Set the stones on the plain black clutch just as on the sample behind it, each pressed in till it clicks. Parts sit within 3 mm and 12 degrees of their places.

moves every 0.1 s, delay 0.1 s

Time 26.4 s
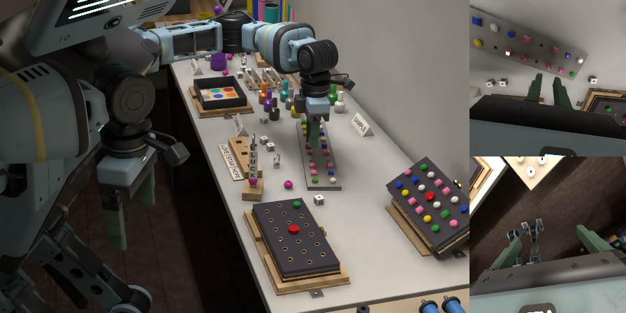C530 R463641447499600501476500403110e399589404 L549682594501600500511500401023e496634654

L511506553501503500500
L512507553500503500500e484498516
L512509553500503500500e485497514
L511510551500503500500
L509513547501503500500
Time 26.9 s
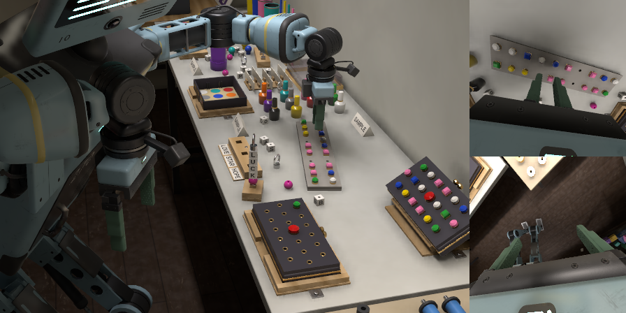C530 R463641447499600501476500403110e399589404 L555686623500600500505500400023e488634662

L509514541501503500500
L506512530
L504508518500502499500
L502504507
hold
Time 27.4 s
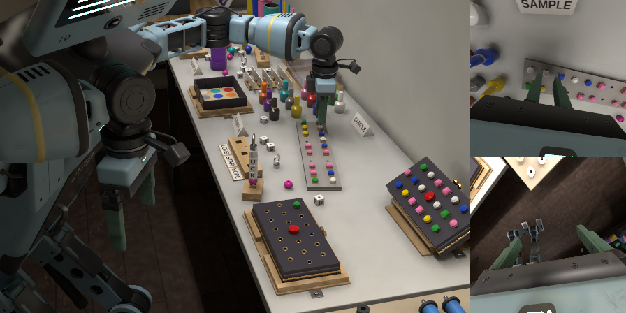C530 R463642447499600501476500403110e399589404 L559692639500600500500500400023e486636664

L500500500
hold
L500501500
L500507500
L500512500
L500514499
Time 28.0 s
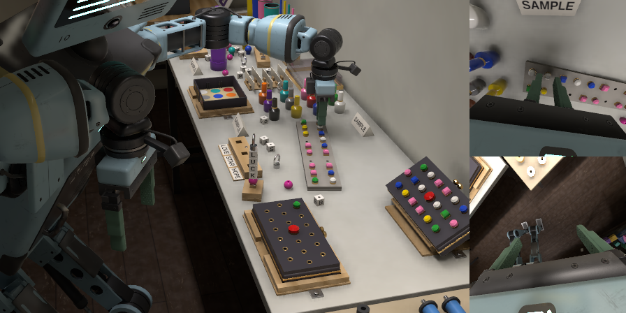C530 R463642447499600501476500403110e399589404 L559694639501600500501500400023e486637664

L500512499
L499508500
L500505500
hold
hold
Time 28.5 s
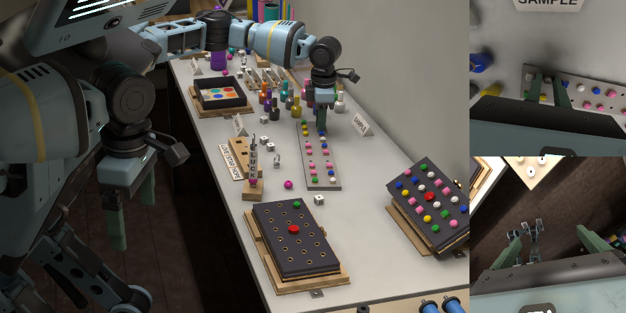C530 R463642447499600501476500403110e399589404 L559698639501600500501500400023e486638664

L500500500500500500477
hold
hold
hold
L500499500
L500494500
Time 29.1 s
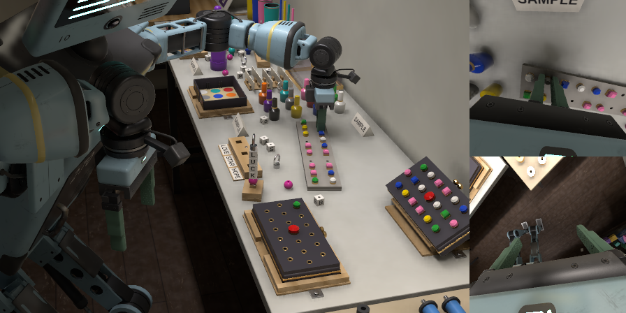C530 R463642447499600501476500403110e399589404 L559698639501600500501500400014e486638664

L500488499
L499484496
L498483491500499500500
L496484478500497501500
L494486465500497501500e508495494
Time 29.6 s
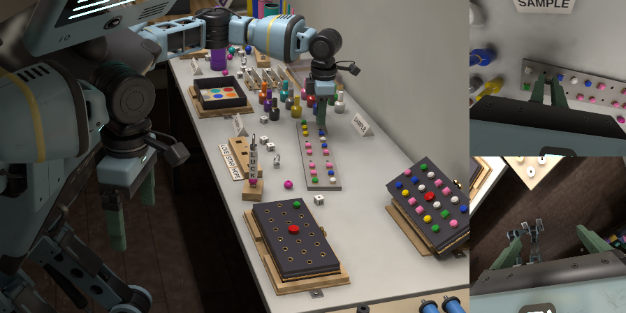C530 R463641447499600501476500403110e399589404 L558691634500600500503500400014e486636663

L493487455500497500500e510494492
L491488450500497500500e512496490
L491491448500498500500e516499486
L491492448500498500500e517500484
L491492448499497500500e518499482
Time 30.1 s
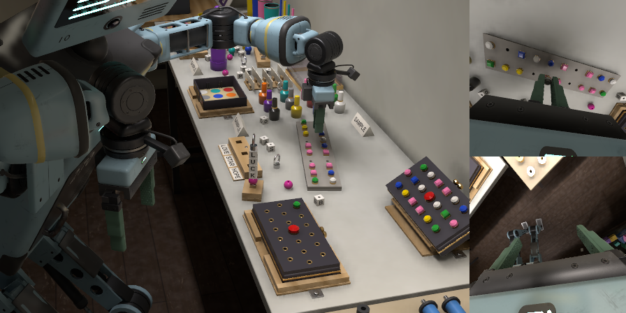C530 R463641447499600500476500403110e399589405 L553685608501600501507501400014e493634657

L491494448499497500500e519500479
L491496448500497500500e521500475
L491496447500497500500e520500475
L490497448e521501471
L490497448500498500500e520500469
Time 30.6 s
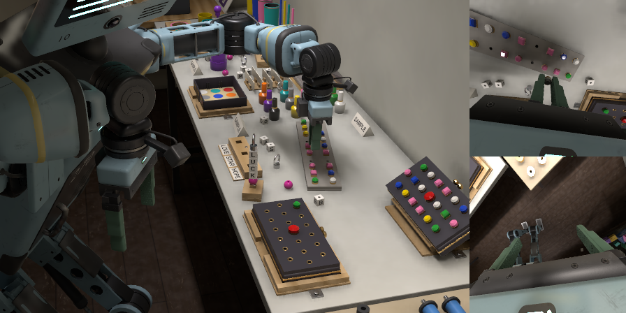C530 R463642447499600501476500403110e399589404 L547682580500600501512501401014e504635644

L491498447499497500500e519500467
L491500447499497500500e519500463
L491500448499497500500
L491501448500497500500
L491502448500497500500
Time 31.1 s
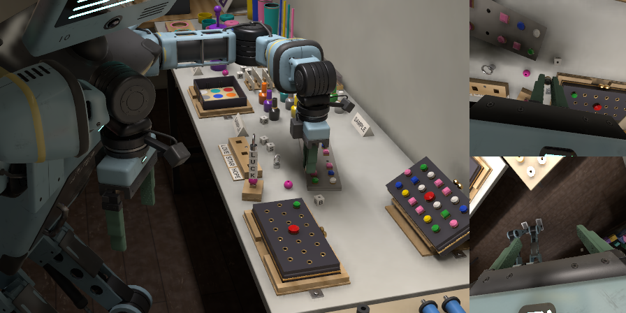C530 R463642447499600500476500403110e399589404 L542682552500600500518500402014e513635623

L491503448500498500500
L491504452500498500500e508500459
L492505458499497500500e505499465
L495504470499497500500
L497503482
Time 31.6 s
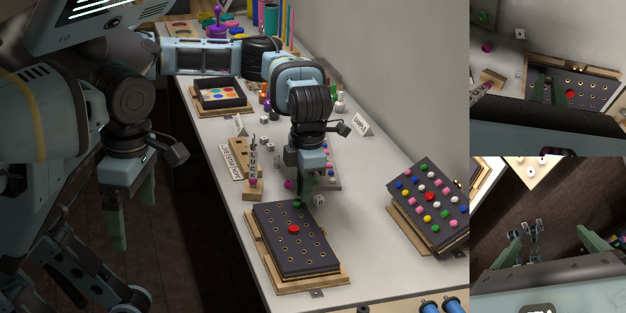C530 R463641446499600500476500403110e399589405 L537684529500600500523500403014e516635603

L498502492
hold
L500500500
hold
L500501500
L500506500
L500511500
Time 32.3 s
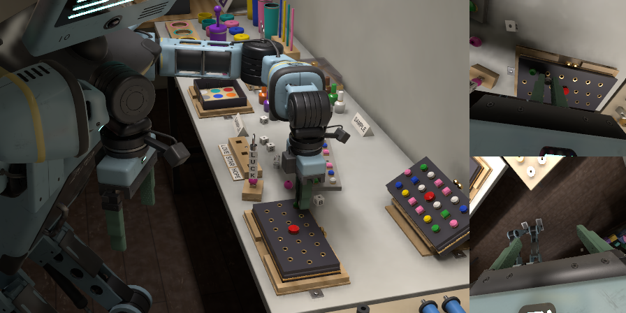C530 R463642447499600501476500403110e399589404 L537685527500600500523500403014e516636601

L500512500
L500511500
L500510500
L500510500
L500510500
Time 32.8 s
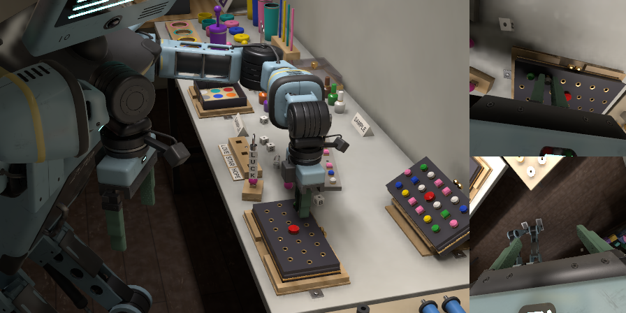C530 R463642447499600501476500403110e399589404 L537691527500600500523500403014e516639601

L500512500
L500513500
hold
hold
L500506500
L500502500
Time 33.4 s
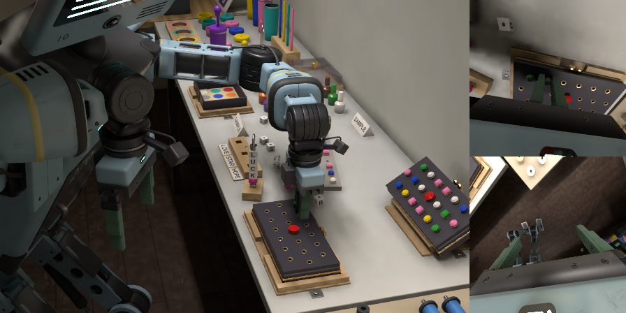C530 R463641447500600500476500403110e399589404 L537691527500600500523500403014e516640601

L500501500
L500500500500499500510
L500500500500499500509
L500500500500500500500
hold
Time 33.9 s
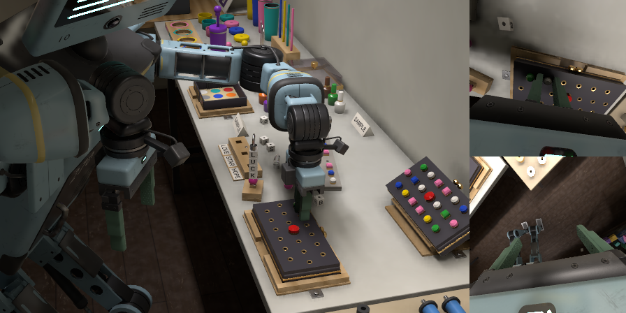C530 R463642446499600501476500403110e399589404 L537691527500600500524500403023e516640601

L500499500
L500494500
L500489501
L501486505500501500500
L504485512500502500500
L508486526500503500500e499490522
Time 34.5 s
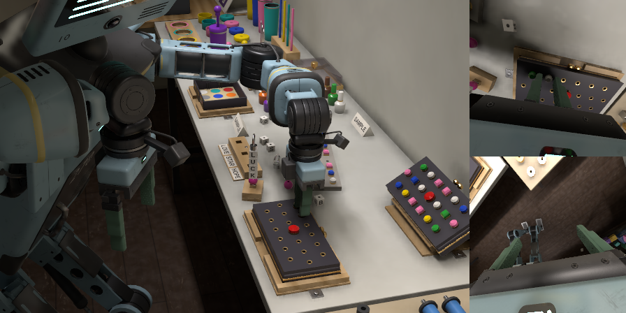C530 R463642446499600501476500403110e399589404 L537686528500600500523500403023e516637603

L510490539500503500500e496492535
L512493548500504500500e494494539
L514494551500504500500
L514497552500504500500
L514499552500504500500
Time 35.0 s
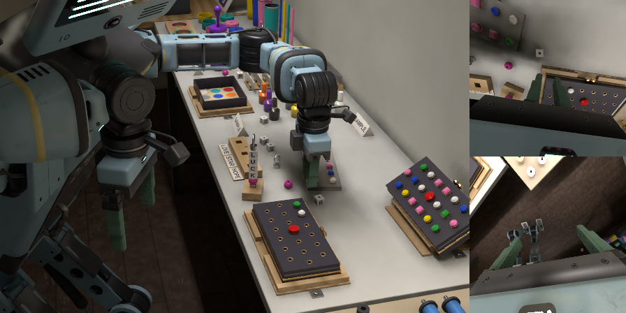C530 R463642447499600501476500403110e399589404 L544682551501600500516499401023e513635624

L514501552501504500500
L514502552501503500500
L514504552500503500500e485498530
L514506552500504500500e483497530
L514509551500504500500
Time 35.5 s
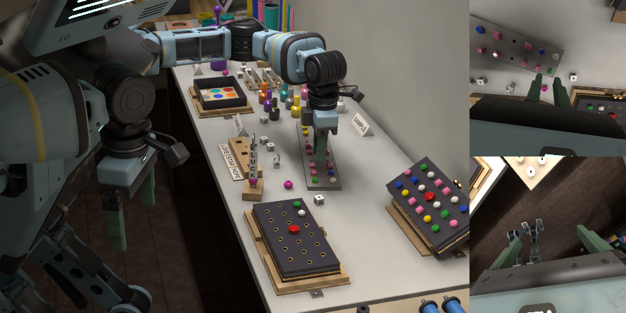C530 R463642447499600501476500403110e399589404 L552683579500600500509500400023e505634642

L513511550501504500500
L512514546501504500500
L510516539500504500500
L507514527500503500500
L505510516500502500500
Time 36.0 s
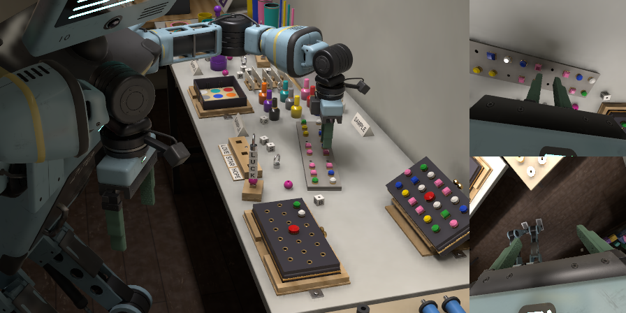C530 R463642447499600501476500403110e399589404 L558690602500600500502500400023e498637651

L503505507
hold
hold
hold
L499506499
L498513499
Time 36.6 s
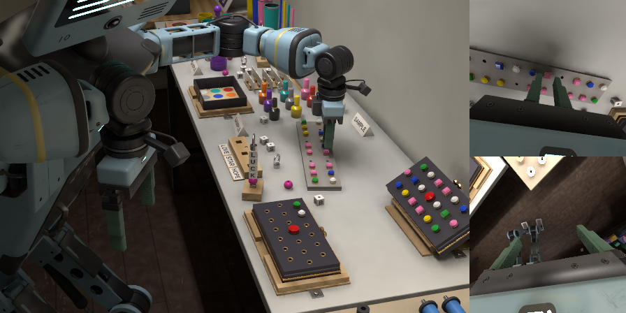C530 R463642447499600501476500403110e399589404 L560692605500600500501500400023e498638652

L498515500
L500511500
L500508500
L500505500
L500502500
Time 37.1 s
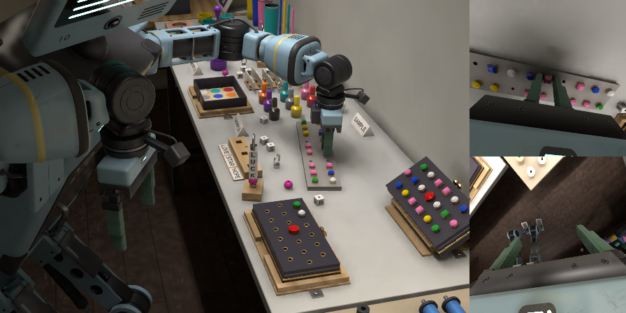C530 R463642447499600501476500403110e399589404 L559698605500600500501500400023e497640652

hold
L500500500500500500477
hold
hold
hold
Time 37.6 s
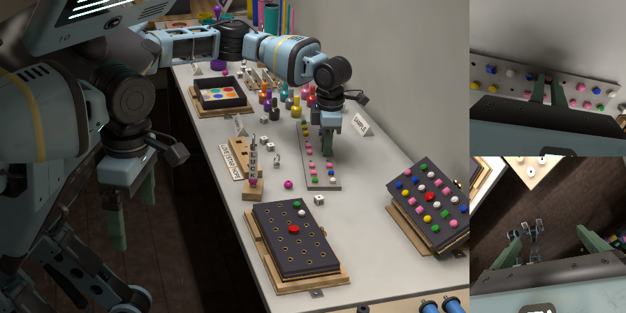C530 R463642447499600501476500403110e399589404 L559698605500600500501500400014e497640652

L500499500
L500494500
L500489499e501492500
L500485497500499500500
L498483492500498500500
L495483480500498500500
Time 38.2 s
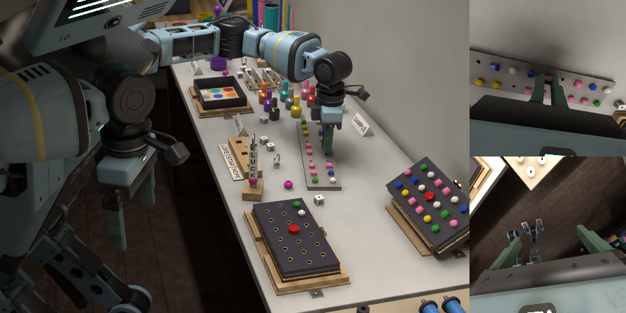C530 R463641447499600501476500403110e399589404 L559693604500600500502500400014e498637651

L493484467500497500500
L491485457500497500500
L490487452500497500500
L490489450500497500500e517494475
L490491450500496501500
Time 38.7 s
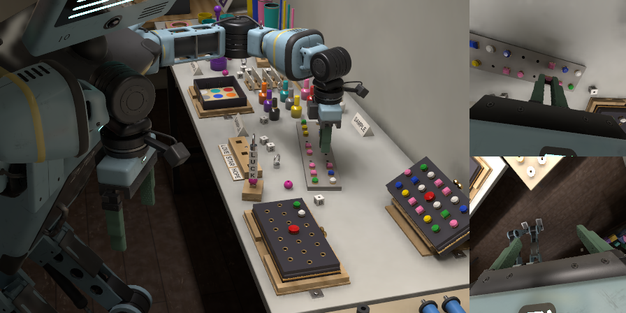C530 R463642447499600500476500403110e399589404 L554685584501600500507500400014e505635641

L489493449500496501500
L489495449500497500500
L489496449500497499500
L489496449499497500500
L489498449499497500500e512497462
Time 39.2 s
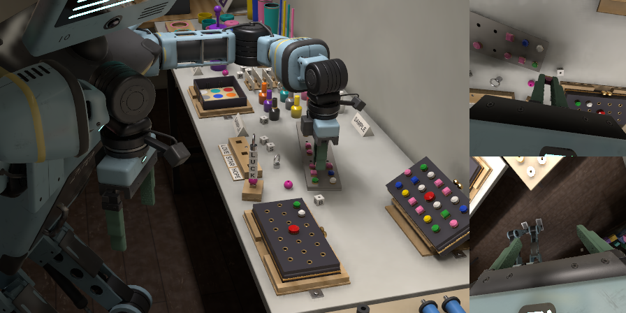C530 R463642447499600500476500403110e399589405 L548682557500600501513501401014e513635623

L489500449500497500500
L489501449500496500500
L489503449500496500500
L490505454499497500500
L491505460499497500500e501501466
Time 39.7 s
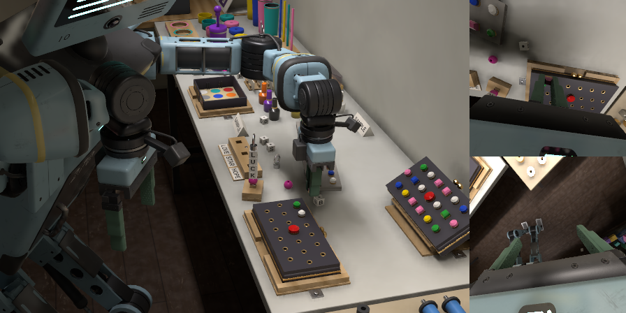C530 R463642447499600500476500403110e399589404 L541682530500600501520501402014e516635600

L494505471e500499475
L497503482500498499500
L498502493
L499500498
hold
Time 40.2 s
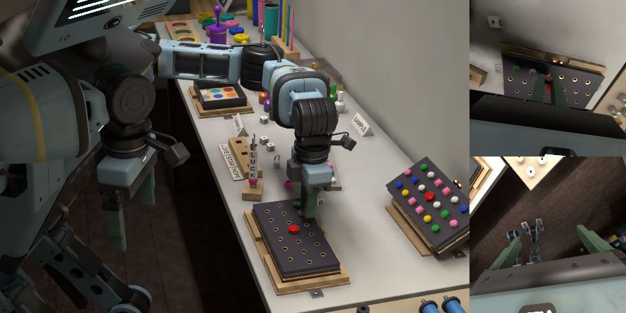C530 R463642446499600501476500403110e399589404 L538684519501600500523500403014e516635592

hold
L500506500
L500512501
L500513501
L500511500
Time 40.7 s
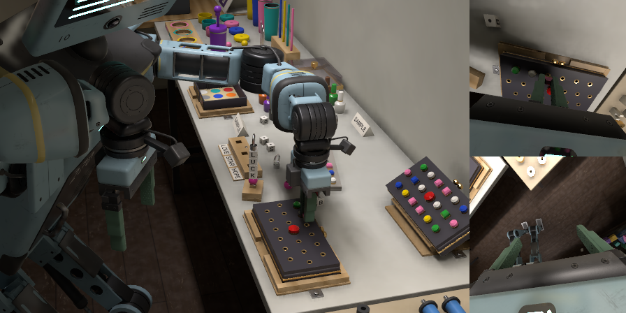C530 R463642447499600501476500403110e399589404 L538688519501600500523500403014e516637593

L500510500
L500510500
L500510500
L500513500
hold
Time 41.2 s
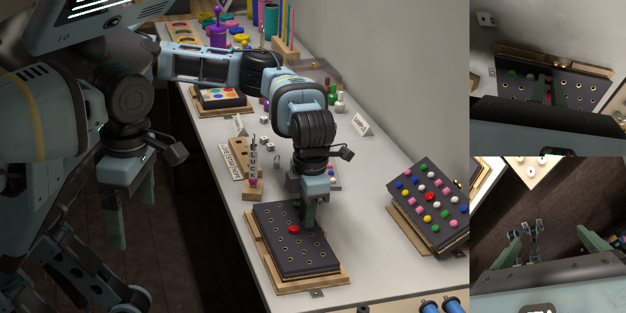C530 R463641447500600500476500403110e399589404 L538691519501600500523499403014e516639593

L500513500
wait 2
L500507500
L500502500
L500501500
L500501500500500500510
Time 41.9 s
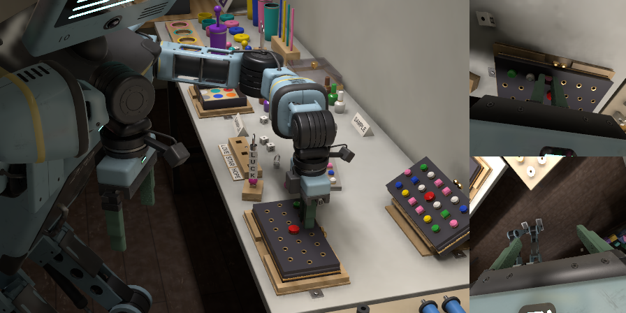C530 R463642447499600501476500403110e399589404 L538691519500600500523500403014e516639592

L500501500500500500509
hold
hold
L500498500
L500493500
L500488501
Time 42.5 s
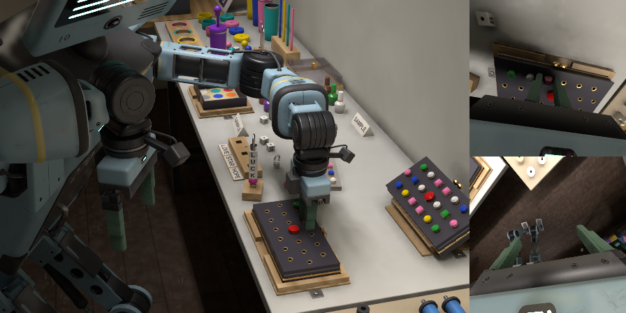C530 R463641447499600501476500403110e399589404 L538691519500600500523500403023e516639592

L502485506500501500500
L504485514500502500500
L508487528500503500500e501490525
L511489541500504500500
L514492549500504500500
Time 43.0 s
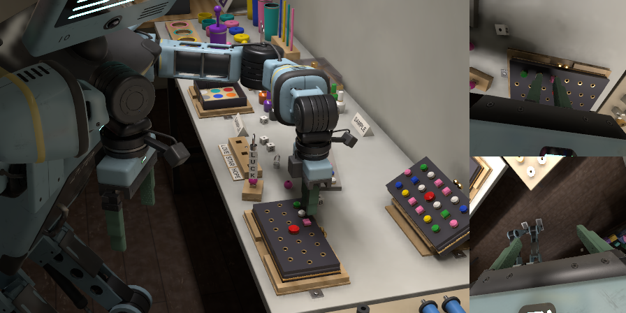C530 R463642446499600501476500403110e399589404 L541683527501600500520500402023e516635603

L515495552500504501500
L515498553500504501500
L514500553500504500500e490498541
L514503554500504500500e488498540
L515505553500505500500e487501536
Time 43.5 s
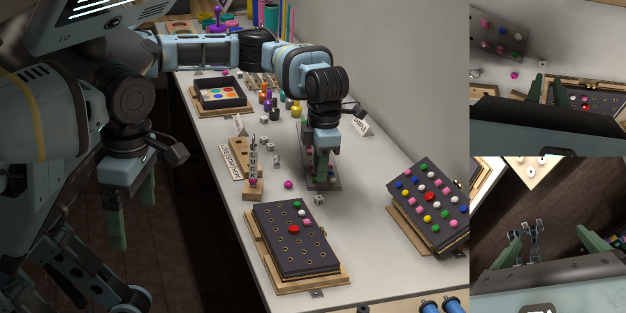C530 R463641447499600501476500403110e399589404 L549682555500600500512500401023e512634625

L515510553501505500500e486503533
L515511551501504500500e485503531
L513515547500504500500e487505525
L511517540500504500500e488507520
L508515528500503500500e492504513
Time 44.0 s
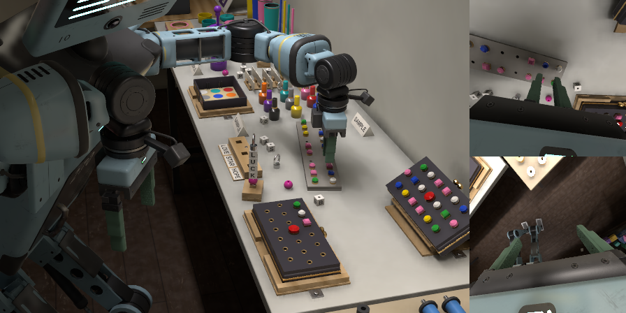C530 R463641447500600501476500403110e399589404 L557688582500600500504500400023e505637640

L504512517501503500500
L502506507
hold
hold
hold
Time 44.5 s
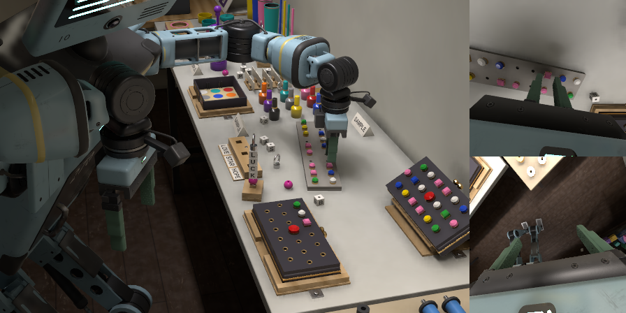C530 R463641447499600501476500403110e399589404 L559692588500600500500500400023e504637642

L499506500
L499513499
L499515500
L500512500
L500508500
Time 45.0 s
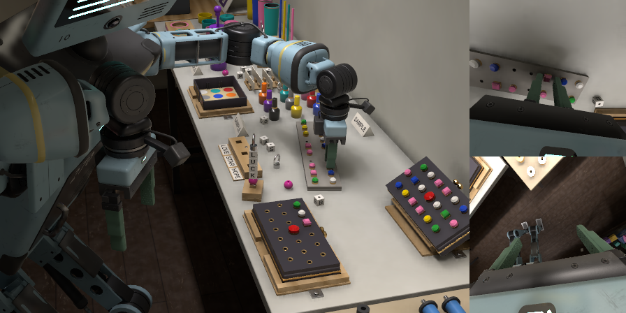C530 R463642447499600501476500403110e399589404 L559697588500600500500500400023e504640642

L500505500
hold
hold
L500500500500500500478
hold
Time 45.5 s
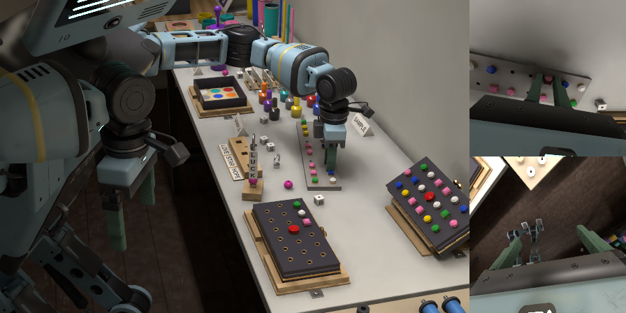C530 R463642447499600501476500403110e399589404 L559698588500600500500500400016e504640642

hold
hold
L500499499
L500494499
L500488499
L500484497500499500500
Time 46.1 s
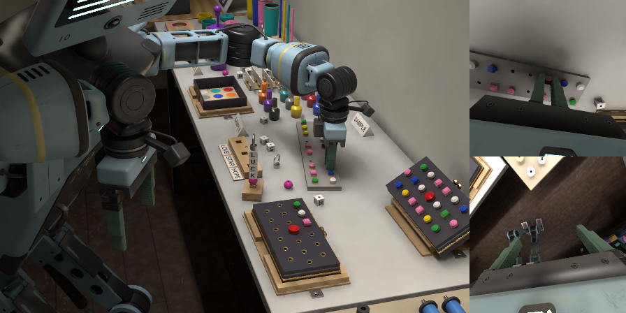C530 R463642447499600501476500403110e399589404 L559696588500600500500500400014e504640642

L498482492500498500500
L496482479500497500500
L493483466500496500500
L491485456500496500500e514494475
L489486451500497500500e515491471
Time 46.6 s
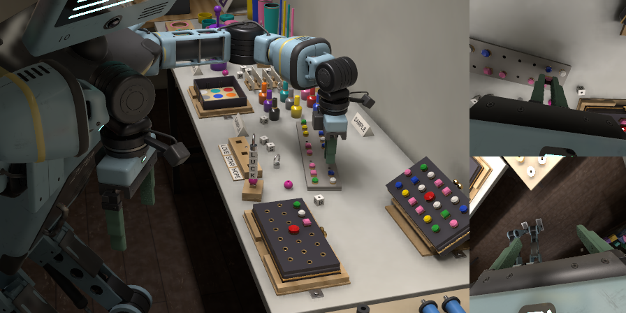C530 R463641447499600500476500403110e399589404 L556687575500600500506500400014e508637635

L489488449500497500500
L488491448499496500500
L489493448499496500500
L489495448500496500500
L489497448500496500500e509498458
